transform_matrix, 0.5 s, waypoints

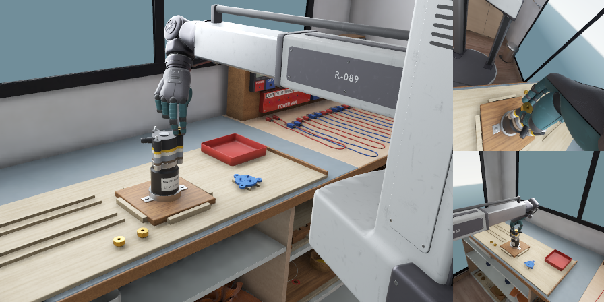R 618 286 200, 1 -1 -100, -91 42 -1, 16, tips 15 32 121, 24 62 122, 7 65 123, -8 29 64, -17 31 57. Base. Camera -399 533 572, 87 -31 -38, -32 -95 3
matrix: -0.420 -0.907 0.005 0.618 -0.907 0.420 -0.012 0.286 0.009 -0.010 -1.000 0.200; gripper: 0.016; thumb: 0.015 0.032 0.121; index: 0.024 0.062 0.122; middle: 0.007 0.065 0.123; ring: -0.008 0.029 0.064; little: -0.017 0.031 0.057
base: 0.000 0.000 0.000

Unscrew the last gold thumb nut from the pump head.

matrix: -0.999 -0.045 -0.001 0.618 -0.045 0.999 -0.017 0.289 0.002 -0.017 -1.000 0.198; gripper: 0.021; thumb: 0.016 0.030 0.121; index: 0.024 0.065 0.122; middle: 0.007 0.069 0.123; ring: -0.008 0.029 0.063
